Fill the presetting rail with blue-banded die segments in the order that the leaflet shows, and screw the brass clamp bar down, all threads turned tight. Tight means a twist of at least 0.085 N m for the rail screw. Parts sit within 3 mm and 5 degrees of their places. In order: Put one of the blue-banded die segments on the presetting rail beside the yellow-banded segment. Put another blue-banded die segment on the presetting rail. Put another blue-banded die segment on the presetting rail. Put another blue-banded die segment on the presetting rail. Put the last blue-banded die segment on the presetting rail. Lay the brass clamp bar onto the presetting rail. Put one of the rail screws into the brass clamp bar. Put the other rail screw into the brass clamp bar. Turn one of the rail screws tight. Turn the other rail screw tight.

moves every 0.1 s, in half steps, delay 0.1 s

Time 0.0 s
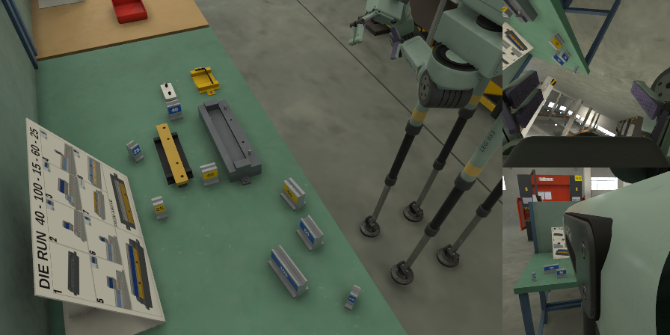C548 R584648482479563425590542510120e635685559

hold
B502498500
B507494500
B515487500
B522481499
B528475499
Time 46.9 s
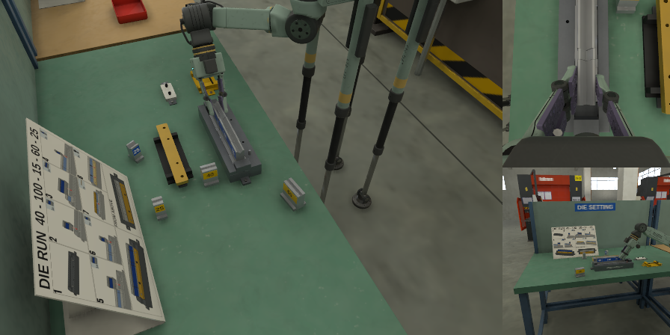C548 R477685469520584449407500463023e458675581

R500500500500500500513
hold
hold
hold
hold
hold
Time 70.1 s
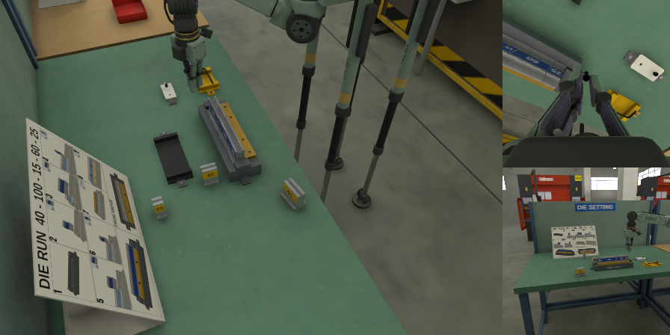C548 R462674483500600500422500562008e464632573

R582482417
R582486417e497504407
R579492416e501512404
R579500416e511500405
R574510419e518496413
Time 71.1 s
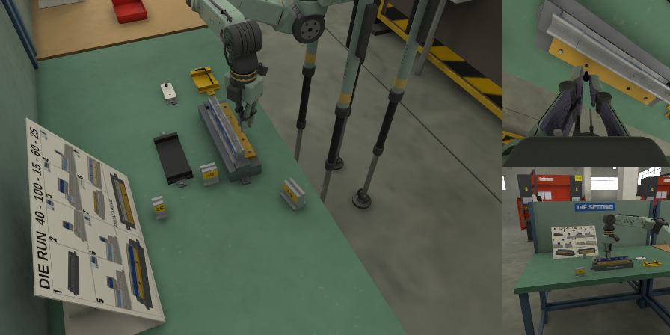C548 R497679446500600501422500562008e468631530

R496516499
R498504501
hold
hold
R501506502
R502512501
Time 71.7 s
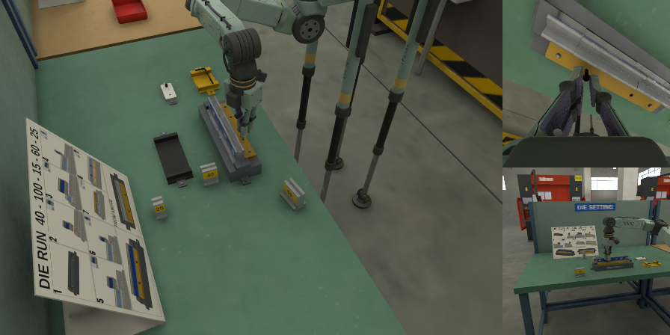C548 R496683446500600500422500562008e467633530

R501514502
R500512500
R500512500
R500512500
R500512500
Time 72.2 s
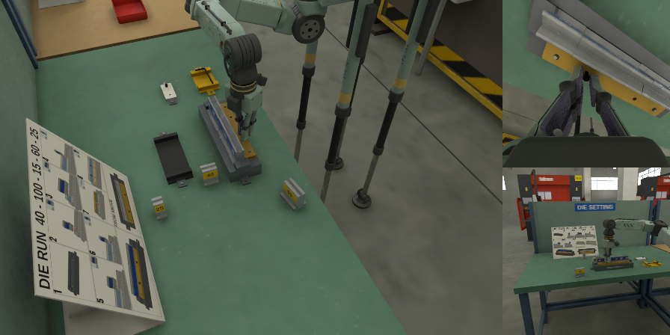C548 R497686446500600500422500562008e466635530

R500510500
R500506500
hold
hold
R500502500500500500510
R500502500500500500506
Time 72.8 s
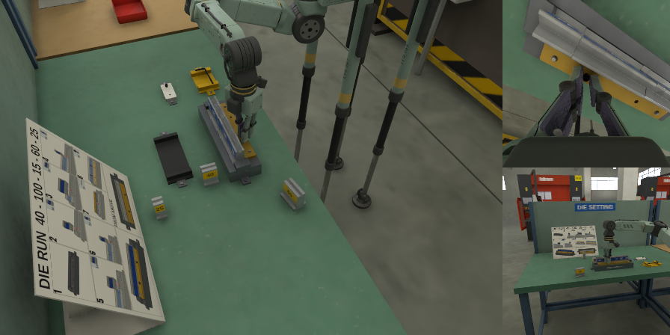C548 R497688446500600500422500562008e466636530

hold
hold
R500494500
R500486500
R502472501e507482502
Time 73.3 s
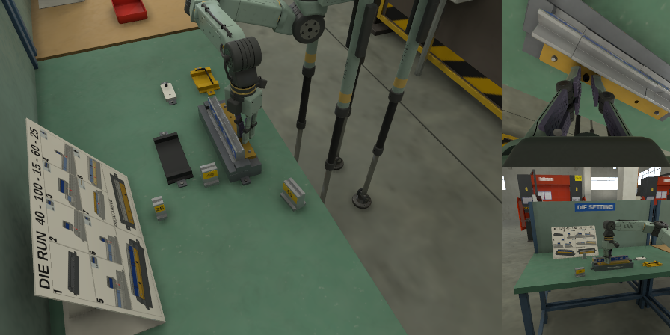C548 R497688446500600500422500562015e466636530

R507458504e509474503
R494450521500500500513e504474520
R469448549
R446458572
R432476585e482500593
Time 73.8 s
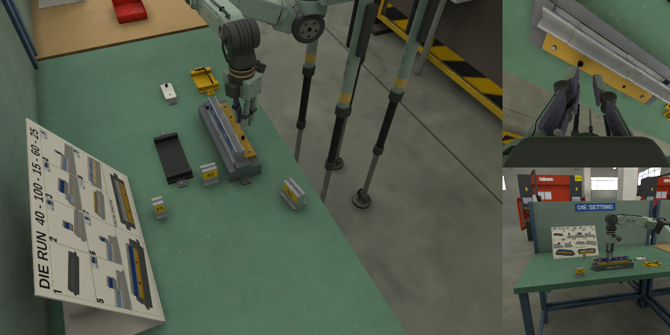C548 R495677451500600500422500562023e467630536

R424494589e485508596
R424504587e488516591
R421510586e491520590
R420512589
R420516589
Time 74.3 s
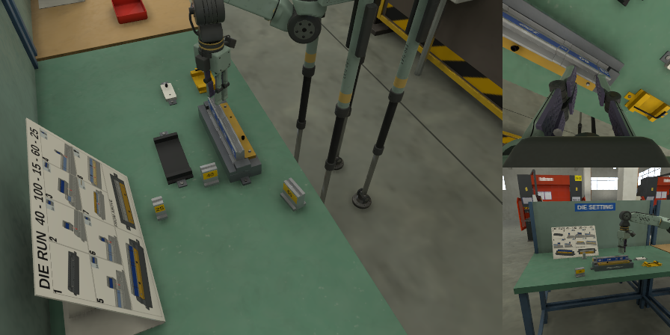C548 R474674474500600499422501562028e462633561

R419518587e504528582
R421520586e509524579
R419524587e512526574
R421526584e521508571
R422530582e526498565
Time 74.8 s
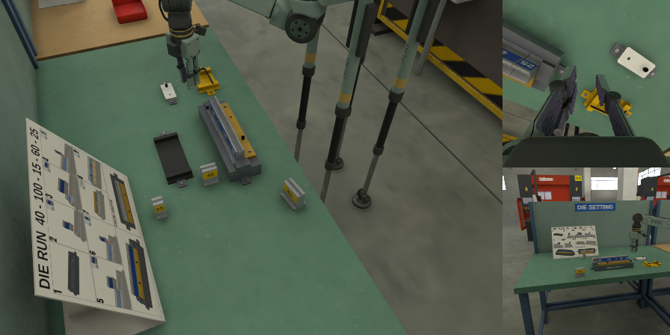C548 R452679497501600499422501562028e463641584

R431530577e520508554
R437532569e515516544
R450532550e509520531
R470528532
R484520517
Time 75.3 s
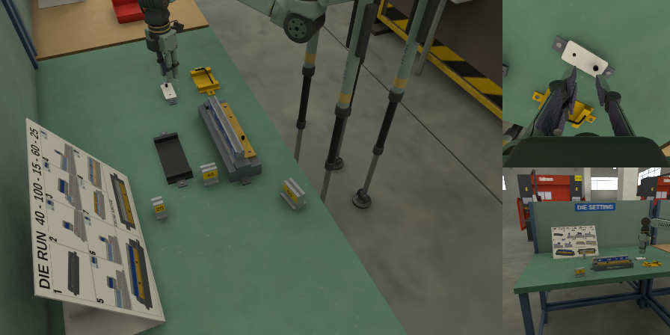C548 R434688516501600499422501562028e467644598

R495508504
hold
hold
hold
R500516500501500502496
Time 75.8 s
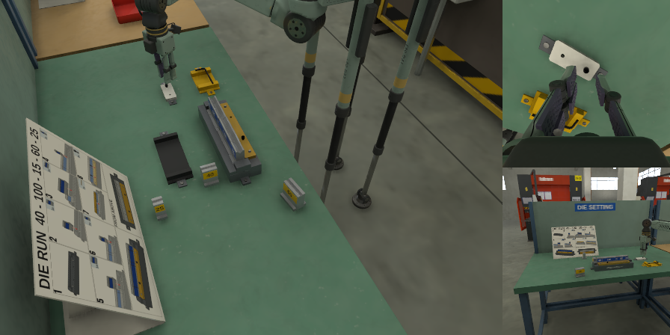C548 R432690518500600500422500562028e468646599

R502532499
R502534501
R501524502
R500514500
hold
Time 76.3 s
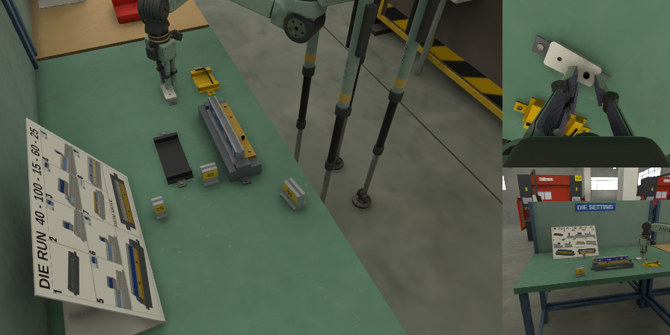C548 R432696518500600500422500562024e467649600

R500500500
R500498500500498500476
hold
R500500500
hold
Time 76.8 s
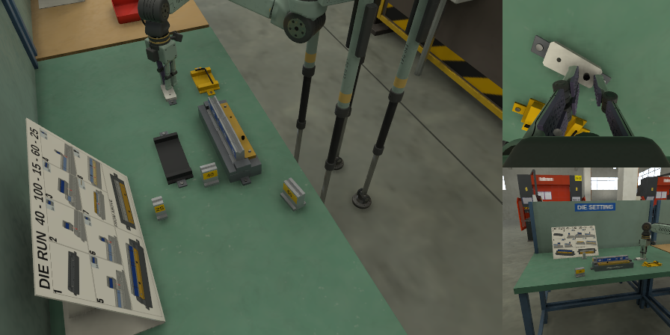C548 R432697518499600500421500561021e467650600

hold
hold
hold
hold
hold
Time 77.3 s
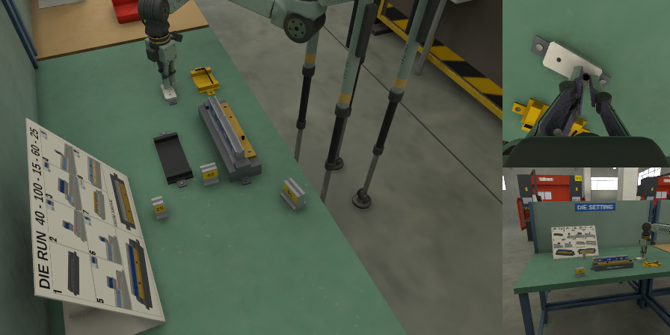C548 R432697518499600500421500561008e467650600

hold
R500492500
R500480500
R503466497e502476493
R510456491
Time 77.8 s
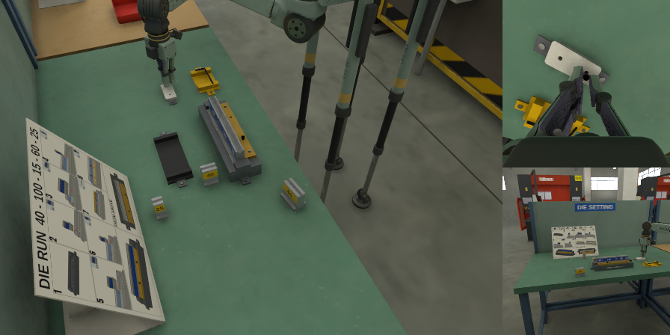C548 R432694518500600500421500561008e467649600

R535448471
R562446448
R577448435e494458458
R582456432e494458452
R585462427e492462446
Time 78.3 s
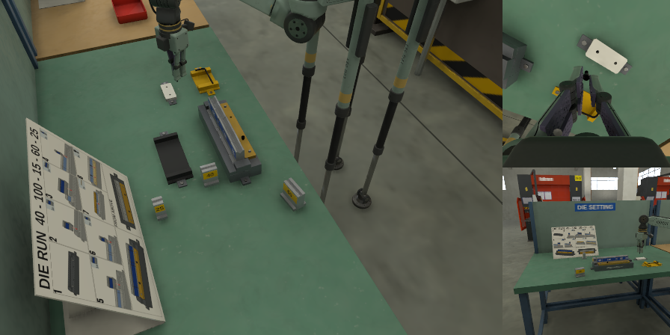C548 R446681506499600500421499561008e467640593

R585468427e491468442
R586472426e494466437
R586476426e496466432
R586480424e495474426
R587486422e484500413
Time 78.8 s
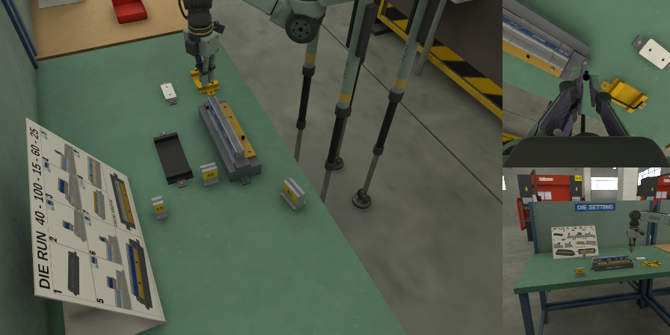C548 R470673487499600501421499561008e466630577

R582502425e484510413
R568518434
R546534453
R521548473
R503546489
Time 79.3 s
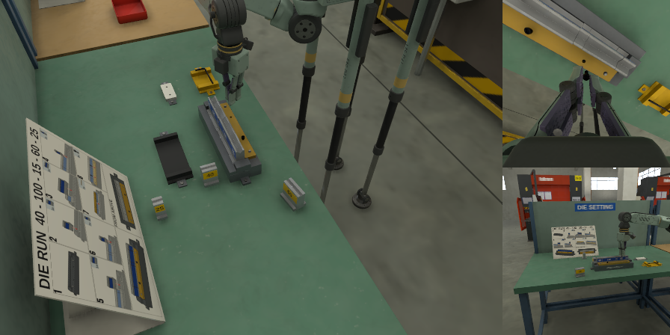C548 R488677470499600501421499561008e464630556

R496534495
R498518499
R498506501
hold
hold
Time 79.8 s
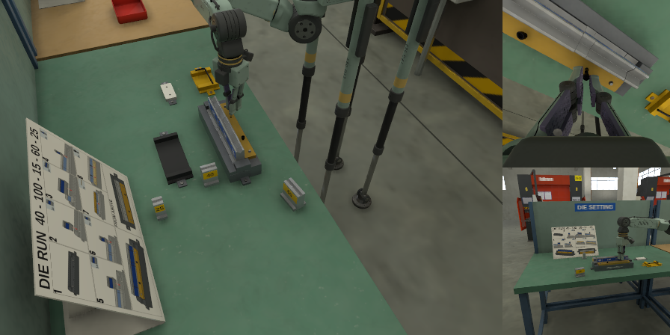C548 R488683469500600500421500561008e462634555

R500502500500502500500
R498506501499502498500
R498510501
R498512501
R500512500e501498502
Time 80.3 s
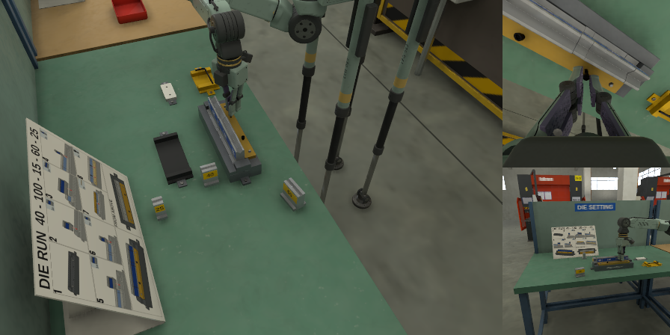C548 R487684469500600500422500562008e462634555

R500512500
R500512500
R500510500
R502506499
hold
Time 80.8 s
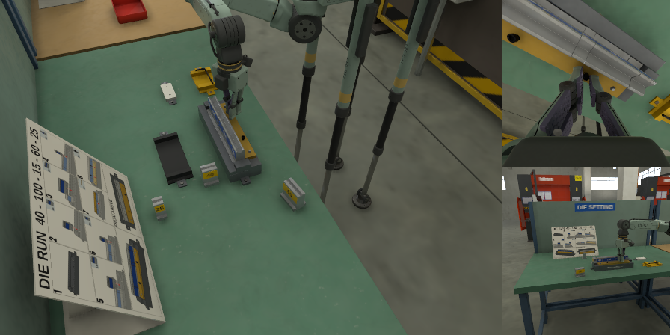C548 R488687469500600500422500562008e461635555

hold
R501502502500500500510
R501502502500500500506
hold
hold
R500494500
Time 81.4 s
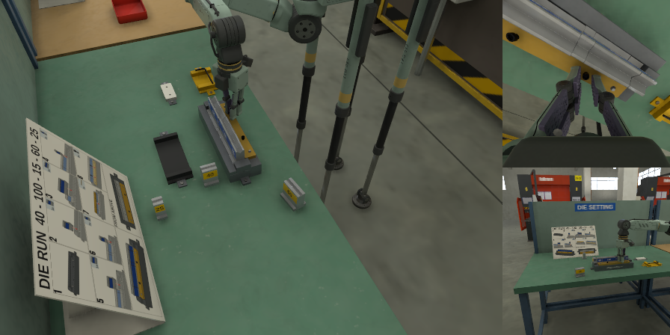C548 R488688470500600500422500562015e461635556

R500484500
R500472500500498500540
R502462501500496500540
R501456504500482500540
R495450506500460500540
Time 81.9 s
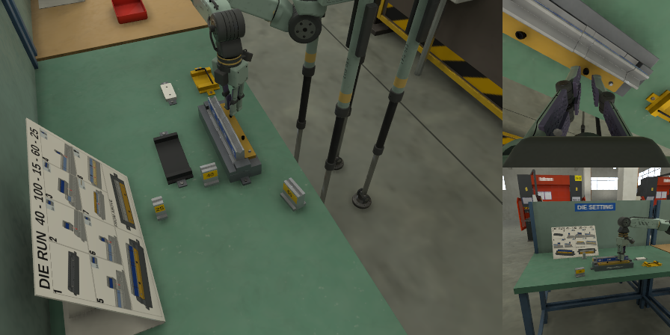C548 R488682470500600500421501561018e462634556

R490460507502444499539e499502498
R483476507502436501500e497510497
R479490506501432502500e491524498
R478504504500434500500e487534500
R478518504500436500500e492522507
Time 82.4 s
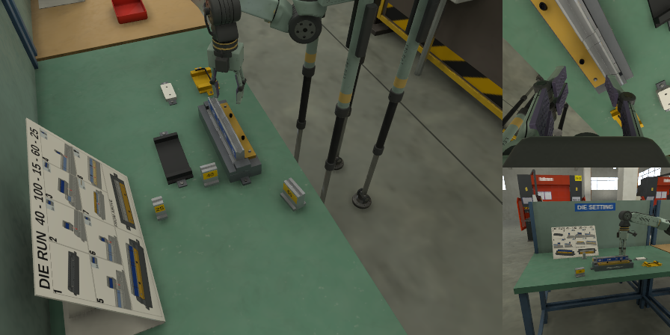C548 R485673471500600500401500515060e461636555

R480530504500440500500e498506513
R484540503500452500500e496512514
R488548502500466500500
R492546502501482502500
R496538501501492502500
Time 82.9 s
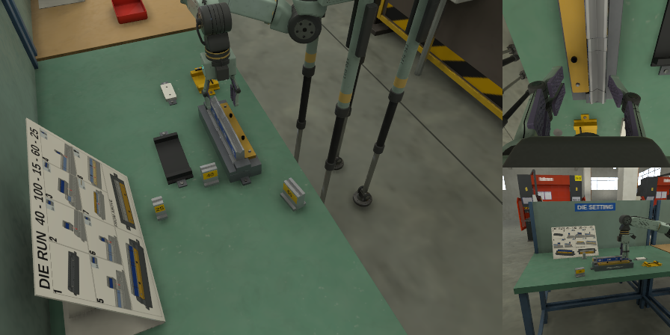C548 R480682472501600500406501467064e459642558

R500522500500498500500
R500510500
R500502500
hold
hold
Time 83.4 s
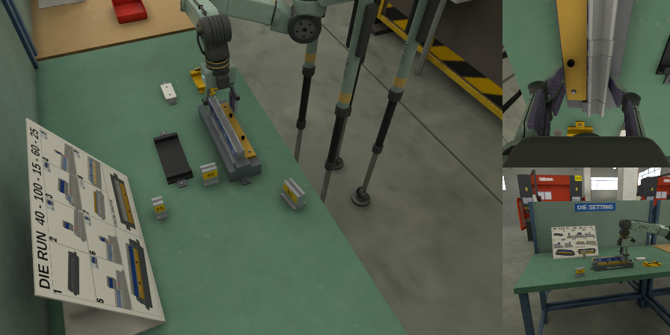C548 R479688472500600500407500463064e458645558

R491504492
R483506478
R500506446
R520502421e507492425
R528502441e509486445
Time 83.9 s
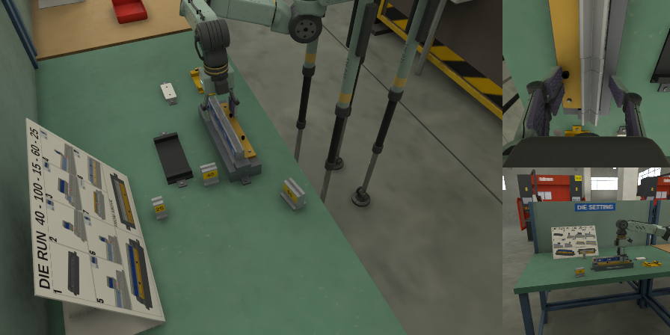C548 R479688468501600501407501462066e458646553

R524500489
R500498548
R473498577
R464500553
R473502502e500498508
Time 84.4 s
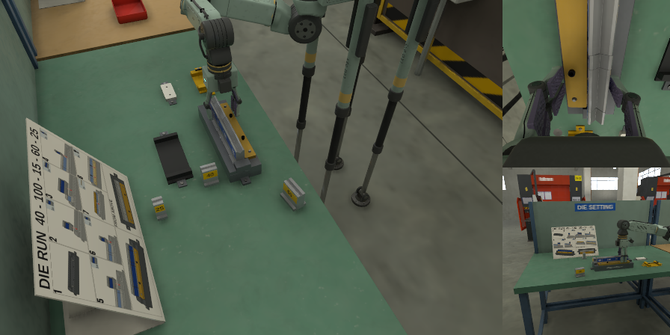C548 R479688471500600500407500463064e458645555

R501502448500500500500e505490453
R522500418e508488422
R527500442e508492441
R524500489
R500500548
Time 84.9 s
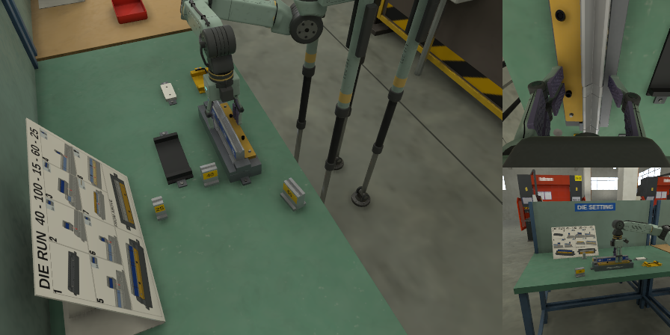C548 R483689460500600500407500463064e459644546

R473498577
R464500553e496506557
R475500499
R501500448
R522500418
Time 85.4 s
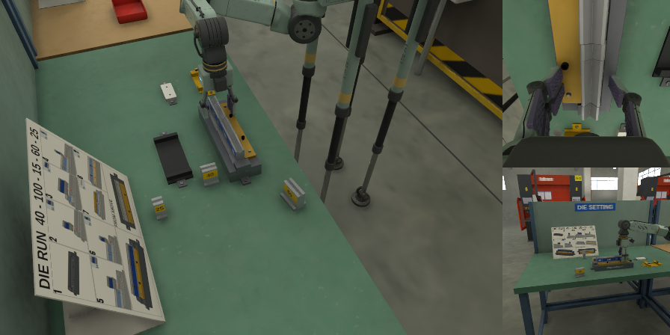C548 R478688470501600500407501463066e458646557

R528500439
R526498482e503492489
R499498546e496496549
R473498579e494504583
R465500552
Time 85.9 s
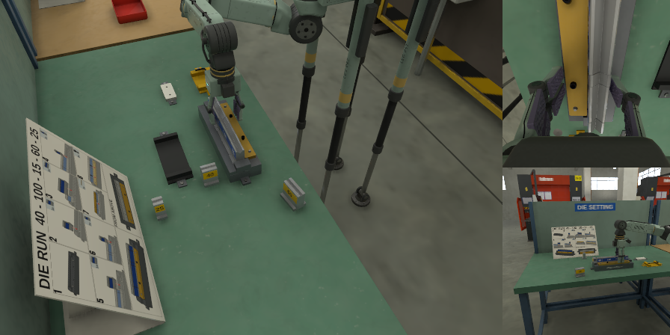C548 R482688467500600500407500463064e459644550

R475500501
R501500448
R522502418
R528502439e508490441
R525500486e505488488
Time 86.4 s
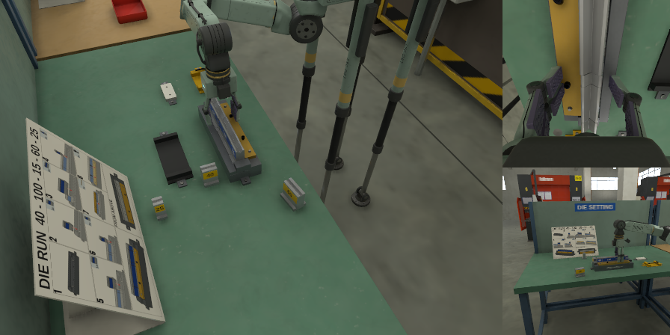C548 R481688464501600501407501462066e459646548

R500500548e496498549
R473500577e493508581
R465500550
R475500499
R501500448
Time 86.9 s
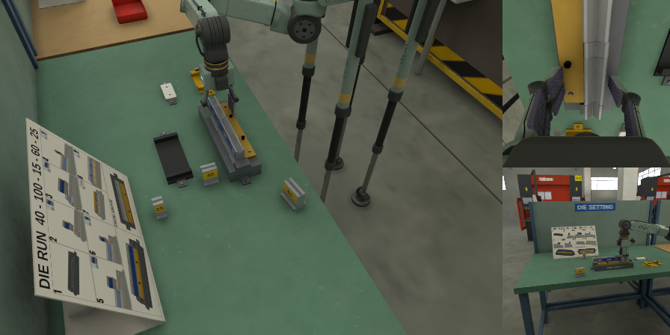C548 R478688471500600499407500463064e458646558

R522500418
R528502439e508488441
R525500486
R506500527
R483498543
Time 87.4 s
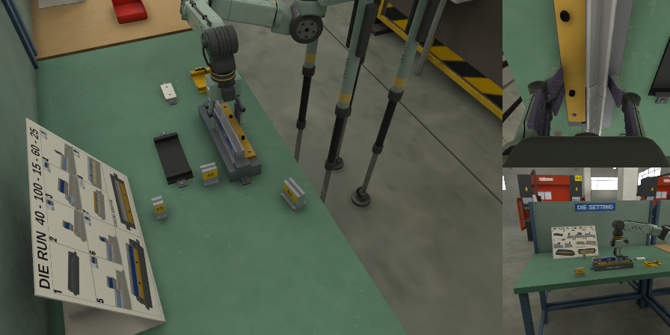C548 R484688462500600500407500463064e459644546

R473500523
R477500494
R494502473
R507500467e505492467
R516500476e505490482
